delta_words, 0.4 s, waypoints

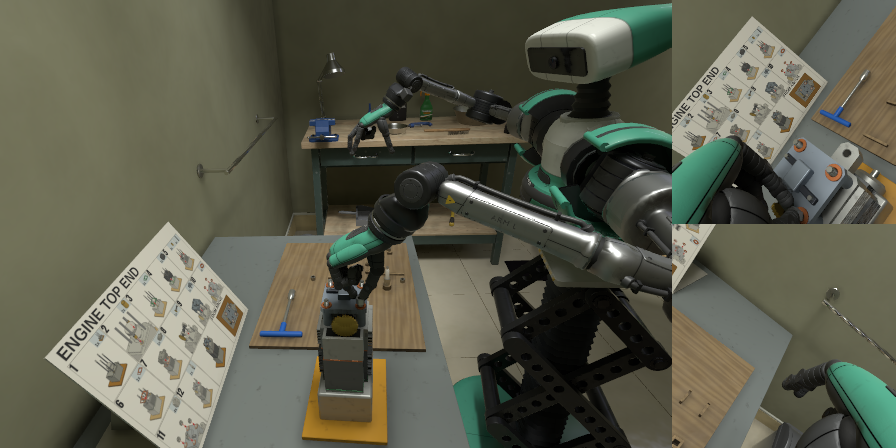R 94 325 1143, -1 100 -1, -100 -1 4, 96, tips 15 -13 123, 23 104 125, 6 106 125, -10 40 66, -22 39 59. L 23 379 514, 5 100 -3, 91 -6 -41, 0, tips 15 -40 122, 16 -59 125, 7 -43 69, -10 -40 60, -21 -41 55. Base. Camera 646, -2 44 90, 100 4 0

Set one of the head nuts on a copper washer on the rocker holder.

R left 1t500500500i500501500r500500500l501500499 L right 1 down 5 near 1 tipaway 0 open 17t500516502i499492501m499500503r500500503l500501504 B500500500
